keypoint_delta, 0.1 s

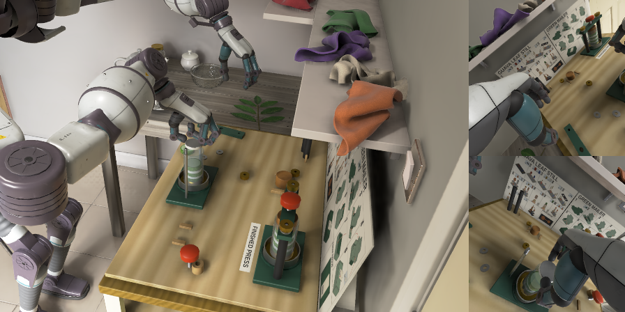R -76 677 989, 1 100 0, 98 -1 -21, 25, tips 25 27 134, 25 89 135, 8 56 79. L 42 609 1278, 2 100 -1, -85 2 53, 63, tips 21 -16 153, 34 -100 155, 9 -99 155. Base. Camera 841, 3 58 81, 100 -6 0

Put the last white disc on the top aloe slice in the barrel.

R500501498514500499485500506t500510497i501491497m500499501 L500500500496500502504500498t500500500i500500500m500500500 B500500500
